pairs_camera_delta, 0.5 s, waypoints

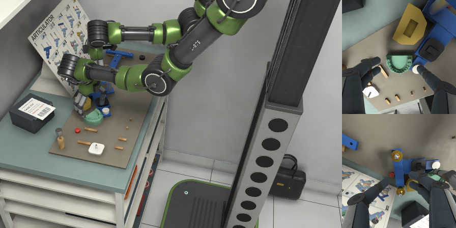R -300 -168 1552, -8 73 68, 37 65 -66, 42, tips 0 -30 146, 12 29 147, -12 29 147. L -305 -25 1485, -8 73 68, 69 -45 57, 78, tips 0 48 146, 12 -47 147, -12 -47 147. Base. Camera 1947, 8 -73 -68

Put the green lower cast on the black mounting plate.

R: position x=-2 y=+31 z=+29 rotation rx=+0.1 ry=+0.0 rz=+0.7 grip=+1 thumb thumb_x=+0 thumb_y=+0 thumb_z=+0 index index_x=+0 index_y=+0 index_z=+0 middle middle_x=+0 middle_y=+0 middle_z=+0 | L: position x=+0 y=+0 z=+0 grip=+1 thumb thumb_x=+0 thumb_y=+0 thumb_z=+0 index index_x=+0 index_y=+0 index_z=+0 middle middle_x=+0 middle_y=+0 middle_z=+0 | base forward=+0 left=+0 turn_left=+0.0
